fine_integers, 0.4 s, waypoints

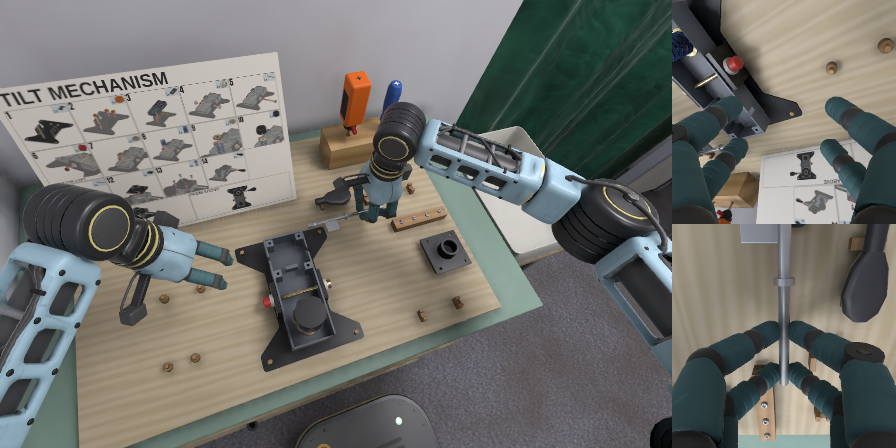R 559 -71 79, 0 1 -100, 100 0 0, 2, tips 19 -9 131, 19 9 131, -19 9 131, -19 -9 131. L 495 257 155, 6 -31 -95, 51 83 -23, 59, tips 19 37 131, 19 -38 131, -19 -37 132, -19 38 131. Base. Camera 253 182 692, 42 -25 -87, -33 -94 11
55917,-7104,7897,-22190,-22157,-72,197,1877,-882,13058,1857,936,13096,-1857,886,13094,-1857,-890,13056,49540,25698,15477,7724,28666,-4275,5909,1885,3746,13124,1857,-3783,13126,-1857,-3724,13156,-1857,3804,13085,0,0,0

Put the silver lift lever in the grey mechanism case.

51926,2352,8241,-22210,-22214,38,0,1876,594,12321,1857,-1260,11895,-1857,-1242,11940,-1857,1190,11864,49466,25524,14733,-968,29060,-8455,5954,1884,3770,13125,1857,-3846,13125,-1857,-3769,13157,-1857,3832,13159,50,6,-1
